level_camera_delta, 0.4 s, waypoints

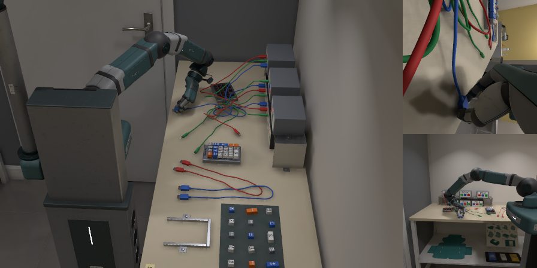R -94 1171 1734, -64 77 -6, 9 -1 -100, 7, tips 14 29 125, 16 60 125, 6 44 70. Base. Camera 1184, 0 60 80, 100 0 0

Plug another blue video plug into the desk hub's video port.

R501503465497496523493t502510498i501494498m500500496 B500500500
